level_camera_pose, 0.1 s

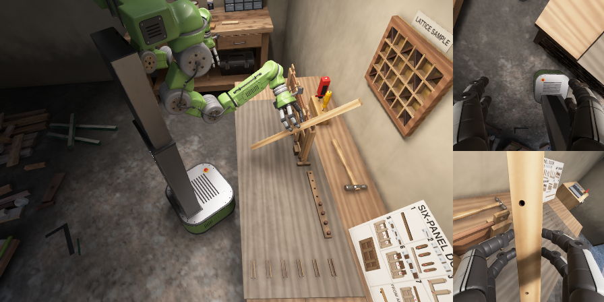R 245 711 683, 38 59 -71, -58 -45 -68, 37, tips 18 -27 146, 18 26 146, -18 27 146, -18 -27 146. L -165 759 1341, 0 100 0, 58 0 -81, 126, tips 18 74 147, 18 -74 147, -18 -74 147, -18 74 147. Base. Camera 989, -6 78 62, 100 8 0
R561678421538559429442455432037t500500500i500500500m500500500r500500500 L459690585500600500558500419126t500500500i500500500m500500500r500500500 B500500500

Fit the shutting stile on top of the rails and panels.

R565670428552545427457440432023t500529488i500460481m500461482r500539481
